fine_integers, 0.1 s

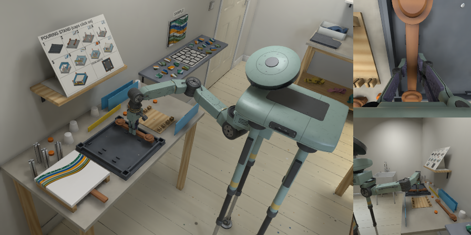R 743 231 876, 0 0 -100, 1 100 0, 23. Base. Camera -93 1327 2085, 36 -70 -62, -84 -54 11
74319,23116,87587,-98,-31400,1,2324,0,0,0

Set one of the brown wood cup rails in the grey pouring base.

74318,23117,87387,-79,-31415,-23,1491,1,-6,3
